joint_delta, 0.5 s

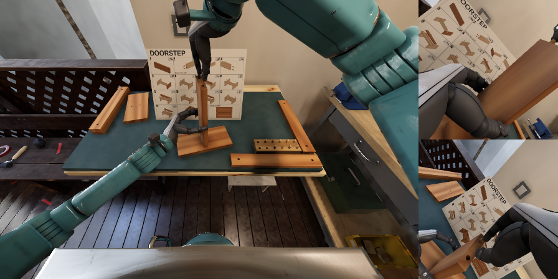R joints 102 14 -67 95 66 -91 52, 505 19 329, 4 2 -100, 91 42 5, 7, tips 15 32 124, 15 63 125, 7 44 74. L joints 24 34 -44 115 -10 -17 136, 497 28 164, 26 -97 0, -97 -26 0, 68, tips 15 -5 124, 21 -88 126, 4 -89 125. Torso joints 334. Base. Head 0 52. Camera 133 0 508, 62 0 -78, 0 -100 0

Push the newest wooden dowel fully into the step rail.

R518539535503551460460499t500500500i500498501m500500500 L501500499502500497500485t506454490i499531496m500516498 B500500500 E500499
